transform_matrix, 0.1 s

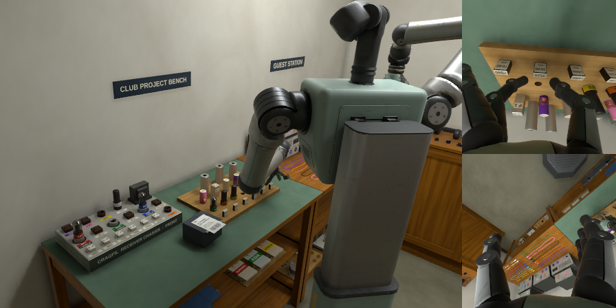R 416 -340 500, 0 0 -100, 0 100 0, 126, tips 0 -75 145, 23 74 147, 0 74 147, -23 74 147. L 603 103 69, 27 22 -94, -65 76 -1, 36, tips 0 27 145, 23 -102 129, 0 -26 146, -23 -101 131. Base. Camera -843 501 845, 91 -14 -38, -14 -99 4
right matrix: -1.000 0.000 -0.002 0.416 0.000 1.000 0.002 -0.340 0.002 0.002 -1.000 0.500; gripper: 0.126; thumb: 0.000 -0.075 0.145; index: 0.023 0.074 0.147; middle: 0.000 0.074 0.147; ring: -0.023 0.074 0.147
left matrix: -0.708 -0.654 0.265 0.603 -0.616 0.756 0.220 0.103 -0.344 -0.008 -0.939 0.069; gripper: 0.036; thumb: 0.000 0.027 0.145; index: 0.023 -0.102 0.129; middle: 0.000 -0.026 0.146; ring: -0.023 -0.101 0.131
base: 0.000 0.000 0.000

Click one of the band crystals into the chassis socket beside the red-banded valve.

right matrix: -1.000 0.000 -0.001 0.416 0.000 1.000 0.001 -0.340 0.001 0.001 -1.000 0.500
left matrix: -0.709 -0.654 0.265 0.602 -0.616 0.756 0.219 0.104 -0.344 -0.008 -0.939 0.059; gripper: 0.034; index: 0.023 -0.102 0.130; middle: 0.000 -0.025 0.146; ring: -0.023 -0.103 0.128
